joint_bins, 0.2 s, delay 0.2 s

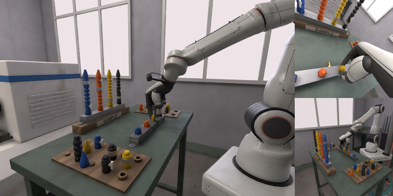R joints -27 -17 135 -51 46 56, 478 130 874, 1 1 -100, 97 -26 0, 10, tips 18 43 177, 24 85 178, 9 63 99, -14 59 88, -31 58 80. Torso joints 352. Base. Camera -11 609 1108, 73 -65 -20, -66 -75 1

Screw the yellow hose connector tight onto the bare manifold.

128 128 128 128 128 128 29 126 126 128 129 130 128 128 128 128 128 128 128 128 128 128 128 128 128 128
